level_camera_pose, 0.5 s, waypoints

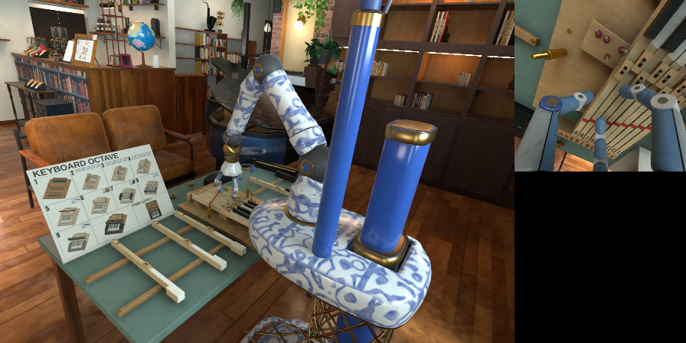R -72 574 1142, 1 100 9, -59 7 -80, 50, tips 0 -20 145, 33 21 145, -34 20 145. Base. Camera 650, 3 38 92, 100 -8 0
R482644536501600509441507420050t500500500i500500500m500500500 B500500500

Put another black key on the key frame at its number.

R482644536501600509441507420048t500503502i501499502m500499501
